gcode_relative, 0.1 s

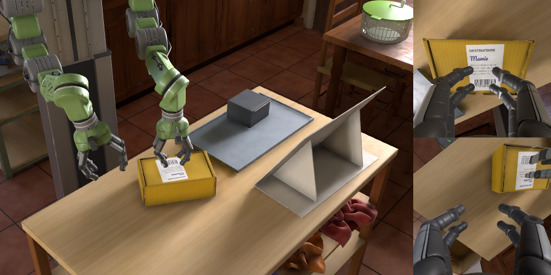R 556 -181 185, 10 24 -97, 35 90 26, 59, tips 19 -38 147, 18 38 147, -18 37 147, -18 -38 147. L 541 35 112, 0 0 -100, -37 -93 0, 33, tips 18 26 148, 18 -24 148, -18 -22 147, -18 22 147. Base. Camera 1579 -599 1068, -66 48 -59, 57 82 3

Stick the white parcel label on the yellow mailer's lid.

T1 G91 G1 X-0.3 Y-0.2 Z0.2 A0.0 B0.0 C0.0 S59.8
T2 G91 G1 X1.4 Y12.2 Z13.3 A0.0 B0.0 C0.0 S59.5
T2 M100 (thumb) 0.0 1.9 0.4
T2 M100 (index) 0.0 -3.0 0.5
T2 M100 (middle) 0.0 -5.0 0.1
T2 M100 (ring) 0.0 5.4 0.1
